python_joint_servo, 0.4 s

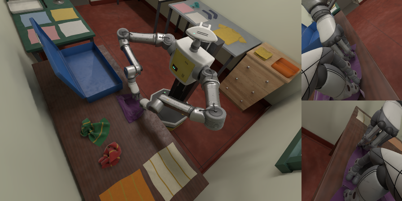R joints 72 58 -81 127 75 -41 7, 520 -53 795, 0 2 -100, 18 98 2, 20, tips 16 35 133, 26 71 135, 7 71 135, -11 43 70. L joints 93 63 -99 125 102 -29 -17, 530 92 823, 0 -1 -100, -6 100 -1, 0, tips 18 -46 134, 26 -59 136, 7 -57 135, -11 -46 60. Torso joints 580. Base. Camera 905 474 1776, -40 -36 -84, -81 58 14
right.servo_j([1.254, 1.018, -1.406, 2.224, 1.304, -0.710, 0.122])
right.gripper.move(0.020)
right.move_thumb(0.016, 0.035, 0.133)
right.move_index(0.026, 0.071, 0.135)
right.move_middle(0.007, 0.071, 0.135)
right.move_ring(-0.011, 0.043, 0.070)
left.servo_j([1.616, 1.106, -1.731, 2.178, 1.778, -0.507, -0.289])
left.gripper.move(0.000)
left.move_thumb(0.018, -0.046, 0.134)
left.move_index(0.026, -0.059, 0.136)
left.move_middle(0.007, -0.057, 0.135)
left.move_ring(-0.011, -0.046, 0.060)
torso.move(0.580)
base.move(0.000, 0.000, 0.000)

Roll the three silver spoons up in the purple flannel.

right.servo_j([1.252, 1.015, -1.409, 2.219, 1.302, -0.710, 0.120])
right.gripper.move(0.034)
right.move_thumb(0.014, 0.022, 0.135)
right.move_index(0.026, 0.073, 0.135)
right.move_middle(0.007, 0.072, 0.136)
right.move_ring(-0.011, 0.043, 0.072)
left.servo_j([1.616, 1.105, -1.730, 2.176, 1.781, -0.508, -0.290])
left.move_thumb(0.019, -0.057, 0.130)
left.move_index(0.024, -0.052, 0.133)
left.move_middle(0.006, -0.051, 0.132)
